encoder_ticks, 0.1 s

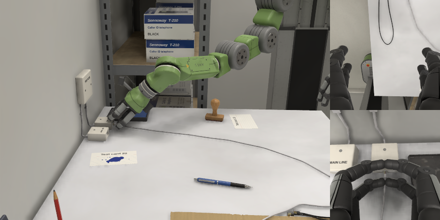R joints 45 24 42 31 124 76 -60, 465 -764 20, 0 -72 -70, -100 0 0, 0, tips 18 -6 133, 18 6 133, -18 7 132, -18 -7 133. L joints -28 64 16 35 115 153 -127, 628 -88 165, 0 0 -100, 0 -100 0, 126, tips 18 74 147, 18 -74 147, -18 -74 147, -18 74 147. Torso joints 556. Camera 1592 -513 494, -93 -7 -36, -7 100 0
2561,2317,2521,2400,3463,2914,1364,0,18,-6,133,18,6,133,-18,7,132,-18,-7,133,1735,2773,2231,2448,3359,3794,600,126,18,74,147,18,-74,147,-18,-74,147,-18,74,147,556

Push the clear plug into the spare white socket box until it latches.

2562,2323,2517,2397,3464,2910,1365,0,18,-1,129,18,-2,128,-18,-1,128,-18,1,128,1735,2773,2231,2448,3359,3794,600,126,18,74,147,18,-74,147,-18,-74,147,-18,74,147,556
